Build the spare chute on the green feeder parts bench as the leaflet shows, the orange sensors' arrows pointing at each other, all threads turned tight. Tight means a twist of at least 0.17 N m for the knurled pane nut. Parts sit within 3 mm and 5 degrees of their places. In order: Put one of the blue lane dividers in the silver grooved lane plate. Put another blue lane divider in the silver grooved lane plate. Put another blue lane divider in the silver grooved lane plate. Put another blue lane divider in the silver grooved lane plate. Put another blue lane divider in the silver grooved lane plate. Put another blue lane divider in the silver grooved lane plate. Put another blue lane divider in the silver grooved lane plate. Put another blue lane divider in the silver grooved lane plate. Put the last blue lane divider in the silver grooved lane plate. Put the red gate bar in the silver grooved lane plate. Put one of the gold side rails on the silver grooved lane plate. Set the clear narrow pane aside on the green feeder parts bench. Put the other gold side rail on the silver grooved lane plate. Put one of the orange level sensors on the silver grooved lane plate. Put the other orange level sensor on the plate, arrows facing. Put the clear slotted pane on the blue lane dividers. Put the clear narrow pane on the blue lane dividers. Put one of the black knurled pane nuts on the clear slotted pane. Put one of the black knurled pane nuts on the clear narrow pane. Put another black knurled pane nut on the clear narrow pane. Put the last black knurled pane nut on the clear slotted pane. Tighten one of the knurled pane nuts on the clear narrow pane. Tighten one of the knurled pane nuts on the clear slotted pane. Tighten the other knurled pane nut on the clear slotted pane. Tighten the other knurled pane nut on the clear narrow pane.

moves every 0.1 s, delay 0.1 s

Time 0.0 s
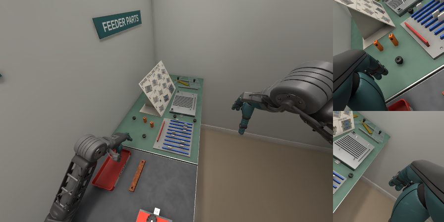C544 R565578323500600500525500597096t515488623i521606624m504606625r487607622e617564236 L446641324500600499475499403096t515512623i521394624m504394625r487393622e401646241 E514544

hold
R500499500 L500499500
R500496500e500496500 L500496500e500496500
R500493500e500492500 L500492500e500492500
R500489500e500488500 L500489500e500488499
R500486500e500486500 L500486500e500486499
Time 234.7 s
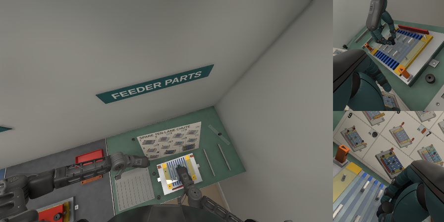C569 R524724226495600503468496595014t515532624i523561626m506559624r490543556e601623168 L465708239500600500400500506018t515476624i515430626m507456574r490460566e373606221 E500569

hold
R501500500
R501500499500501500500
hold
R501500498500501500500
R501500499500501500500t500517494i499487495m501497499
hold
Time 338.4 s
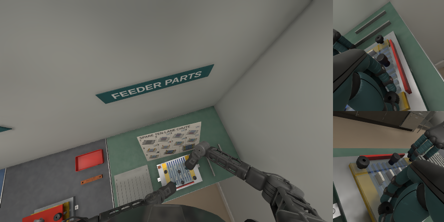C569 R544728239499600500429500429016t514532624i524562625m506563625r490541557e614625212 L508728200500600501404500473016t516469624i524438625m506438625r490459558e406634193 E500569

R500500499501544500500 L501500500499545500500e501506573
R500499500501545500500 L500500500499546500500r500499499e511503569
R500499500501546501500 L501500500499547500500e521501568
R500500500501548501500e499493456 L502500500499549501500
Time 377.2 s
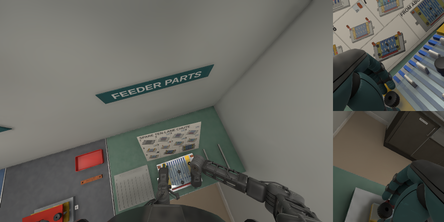C569 R551727216500600500503500400032t515523624i523570625m506570625r490540566e612627210 L501728224499600500503500400031t515476624i524431626m506430625r490460566e434629163 E500569

hold
Rt500508500i500491500m500492500 Lt500492500i500509500m500508500
Rt500512500i500488500m500488500 Lt500497500i500502500m500501500
Rt500502500i500499500m500499500 Li500503500m500501500
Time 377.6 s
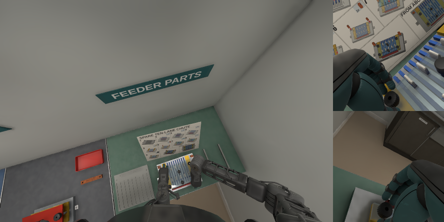C569 R551727216500600500503500400023t515528624i524565626m507566625r490540566e612627210 L501728224500600501503501400023t515473624i524435626m506434625r490460566e434629163 E500569

Rt501505499i499498499m500499499r500500499 Lt500496500i500506500m500505500
Rt502512496i499495497m499496497r500500497 Li500506500m500505500
Rt502516495i499492497m499493497 Lt500495500i499505500m500505500
Rr500500497 Lt500496499i499504499m500501499
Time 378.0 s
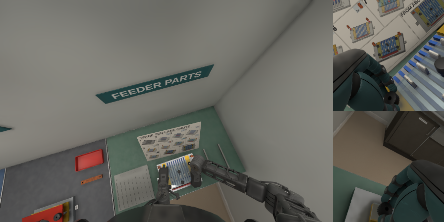C569 R551728216500600500503500400018t515531624i523563625m506563624r490540564e612627210 L501728224500600501503501400019t515471625i525438626m506437626r490460566e434629163 E500569

Rt501515496i499492498m500493498r500500497 Lt501490497i499507498m500504498r500499498
Lt501483495i498510497m500507497r500500497
Rm500494498r500500497 Lt501482494i498510496m500508497
R500500499500506500500t501515495 L499500500500506501500t501482494i498511496m500509497r500500497
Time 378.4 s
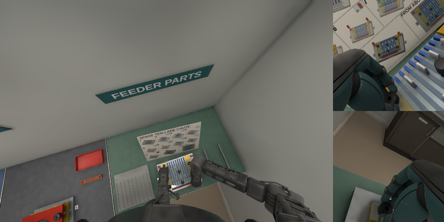C569 R551728216500600500503500400017t515531624i524563625m506563625r490540560e612627210 L501728224500600501503501400016t515470624i524439626m506438625r490460563e434629163 E500569

R500500499500524500500r500501497 L499500500499524501500r500500497e472503511
R500500499500542500500 L499500500499542501500
R500500499500551501500 L499500500500551500500r500499497e443507539
R500500499500552501500r500501499 L500500499500552500500
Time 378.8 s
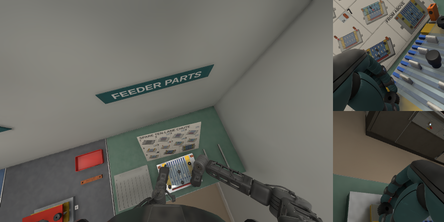C569 R551728216500600500463500407016t514532624i524563625m506563625r490541557e617623203 L501728224499600500464500407016t516470624i525440626m506439625r490460560e419631172 E500569

R500500500500550500500 L500499500499550500500
R499500500500547500500 L500499500499547500500r500499498
R499500500501545500500r500501499e508484468 L500500500499545500500e471500576
R499500500501544500500 L500500500499545500500e483497573
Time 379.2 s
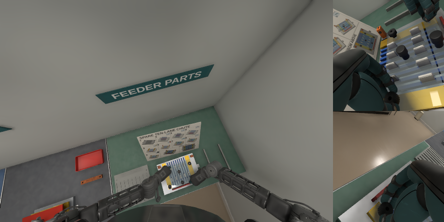C569 R551728216500600500412500453016t513532624i524562625m506563624r490542556e622616191 L501728224499600501412500452016t516470624i525440626m506439625r490458557e402633200 E500569

R499500500501544501500 L500499500498544500500m499507497r500499499e493495572
R499500500501543501500 L500500500498543500500e503493570
R499500501501542500500 L501499500499543500500e512490571
R498500501500543500500 L501499500499544500500
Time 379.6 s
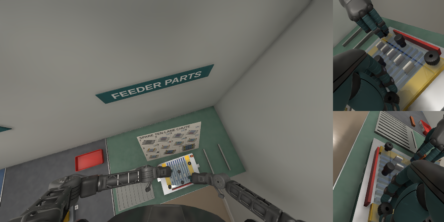C569 R551728216499600500401499514016t513532624i524562625m506563624r490543556e621611177 L501728224500600501401499513015t516470624i525440626m506439625r490457556e403630228 E500569

R497499501500544500500t504515495 L501500500499545500500e534483576
R499499501501532500500 L500499501499533501500
R499500500501515500500 L500499501499516501500
Li498509497
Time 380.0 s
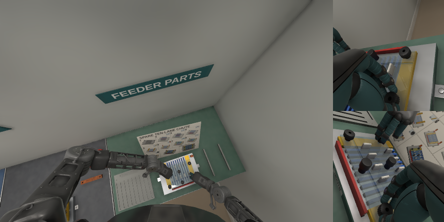C569 R551727216499600500421499561016t514531624i524562625m506562624r490543556e609610159 L501728223500600501420499560015t516470624i525440626m505439625r490457556e412625249 E500569

Lt500484496m500505498
Rt503514496m500496498 Lt500488497i498507498m500504499
R499500501500498500500t501507498i499497499m500498499 L500499501500498500500t500495498i499503499m500502499
R499500501500494500500t500499500i500501500m500501500 L500499501500494500500t500500499i500499500m500499500
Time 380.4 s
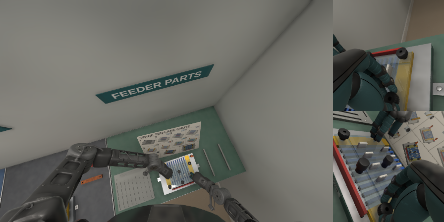C569 R551728216499600500421499561017t514531624i524562625m506562624r490543556e609610159 L501728223499600500421499561016t516471625i524439626m505439625r490457556e412625249 E500569

R499500501500483500500t500497500i500503500m500503500e517502520 L501500500500483500500t500502500i500498500m500498500
R499500501500470500500t500496500i500505500m500505500 L501500500500470499500t500504500i500496500m500496500
R500500501500461500500t500496500i500505500m500505500r500499503e531505548 L500500499500462499500t500507500i500491499m500493500r500501503
R502500501500458500500t501497500i500504500m500504501r500499505 L499500499501459500500t500506500i499492499r500501505e476514427
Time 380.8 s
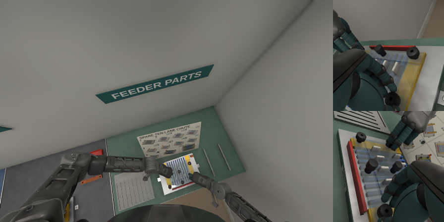C569 R551728216499600501404499528027t514526624i524567625m506567624r490542556e619611173 L502728224500600499404500528026t516475624i525434626m506434625r490457557e404629234 E500569

R501500498499458500500r500499505 L498501499501458500500t500501500i499496500r500501505e485510427
R501500500500458500500r500499506 L498500500501458500500m501499500r500501505e495507428
R500500500500457500500i500501500r500499505 L499500499501457500500r500501505e504505428
R500500500499456500500m500501500r500499504 L500500499501455500500t499499500r500501504e513503430
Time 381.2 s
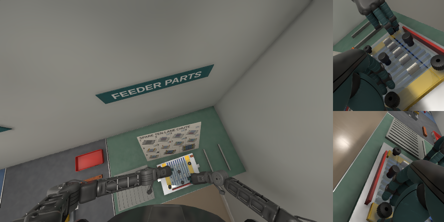C569 R551728216499600501405500468031t515524624i524569625m506569625r490541564e622615188 L501728224499600499405499469031t516477624i524430626m506431625r490459564e401633205 E500569

R500500500499454500500 L501500500501453500500e525501426
R500500501499450500500 L500500500501450500500e540497419
R499500500500446500500 L500501498501446500500e554492421
R499500500500443500500 L499501498501442500500e564490436
